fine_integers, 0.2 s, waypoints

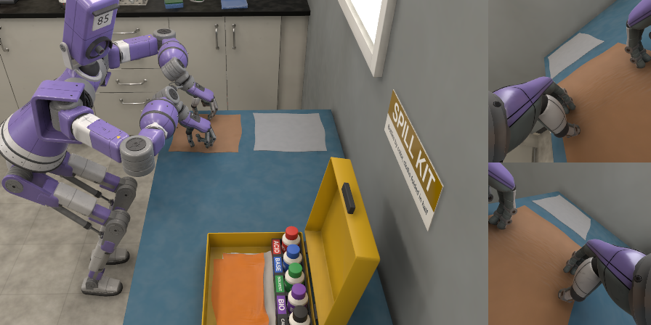R 502 -85 816, 1 0 -100, 100 -1 1, 36, tips 15 15 125, 24 63 125, 7 68 126, -10 40 66. L 507 97 815, 1 0 -100, -100 1 -1, 30, tips 14 -19 125, 24 -64 125, 6 -64 125, -10 -40 66. Base. Camera 637 -1493 1838, 1 78 -62, 100 -2 0
50220,-8450,81552,22313,22084,125,3572,1461,1483,12474,2387,6277,12542,654,6832,12580,-1021,4027,6629,50683,9671,81539,-22102,22290,-97,3012,1417,-1855,12505,2372,-6367,12520,610,-6366,12537,-978,-4050,6578,0,0,0

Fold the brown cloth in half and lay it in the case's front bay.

50178,-8457,81292,22309,22096,96,3037,1459,1643,12465,2387,5777,12542,654,6733,12580,-1020,4024,6654,50793,9688,81325,-22080,22265,-140,2430,1518,-2033,12389,2372,-5994,12527,610,-5866,12537,-976,-4033,6547,-13,6,1
